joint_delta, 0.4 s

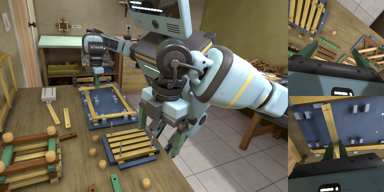R joints 140 69 -100 140 -82 89 -100, 353 -273 79, -1 0 -100, 18 98 0, 18. L joints 145 57 -90 100 105 -105 45, 500 329 210, 0 0 -100, 0 100 0, 110. Torso joints 318. Base. Camera 788 550 505, -63 -63 -45, -74 66 11

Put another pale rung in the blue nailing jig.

R499495500498500499502482 L498501499496498501495500 B476466424
